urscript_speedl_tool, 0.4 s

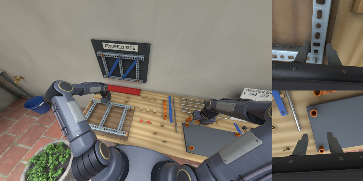R 427 633 270, 0 100 0, 96 0 -30, 44. L -275 744 525, 0 100 0, 20 0 98, 39. Base. Camera 1593, 0 73 68, 100 0 0

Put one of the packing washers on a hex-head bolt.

speedl(in_tool([0.000, 0.000, 0.000, 0.00, 0.00, 0.00]), a=5) # right
rq_move(152) # right
speedl(in_tool([0.001, 0.000, -0.020, 0.00, 0.00, 0.00]), a=5) # left
rq_move(154) # left
set_base([0.000, 0.000, 0.000])
